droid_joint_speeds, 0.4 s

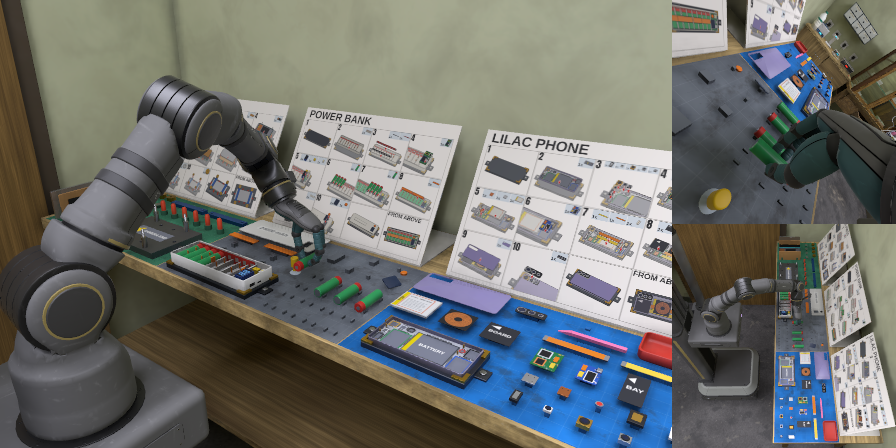R joints 8 42 33 84 -56 83 130, 525 16 57, 0 0 -100, 0 -100 0, 13, tips 13 25 104, 18 51 105, 3 52 105. Torso joints 489. Base. Camera -184 -594 494, 74 57 -37, 60 -80 -2

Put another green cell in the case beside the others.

[0.15, -0.32, 0.18, 0.50, -0.19, -0.45, -0.40, 1.00, 0.000, 0.000, 0.000, 0.000, 0.000, 0.000, 0.000, 0.000, 0.000, -0.001, 0.000, 0.000, 0.000]
